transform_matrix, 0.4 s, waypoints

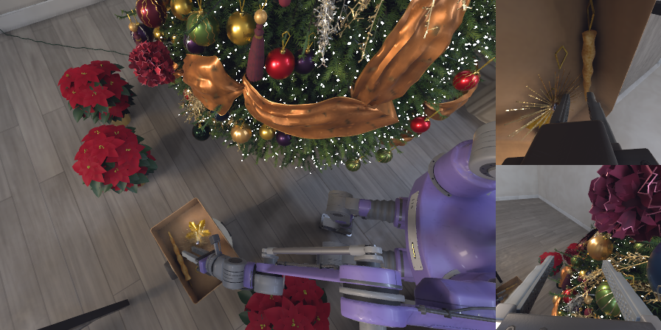R 392 -242 1286, 89 -13 -43, -8 -99 13, 80. L 670 213 429, 72 -11 -68, 61 56 56, 28. Camera 504 213 1356, 4 -38 -93, -97 -22 5
right matrix: 0.439 -0.079 0.895 0.392 0.082 -0.988 -0.127 -0.242 0.895 0.129 -0.428 1.286; gripper: 0.080
left matrix: -0.319 0.615 0.722 0.670 0.822 0.558 -0.112 0.213 -0.471 0.558 -0.683 0.429; gripper: 0.028

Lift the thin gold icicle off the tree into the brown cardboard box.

right matrix: 0.440 -0.079 0.895 0.392 0.083 -0.988 -0.128 -0.242 0.894 0.130 -0.428 1.286
left matrix: -0.319 0.615 0.721 0.646 0.823 0.557 -0.111 0.214 -0.470 0.558 -0.684 0.503
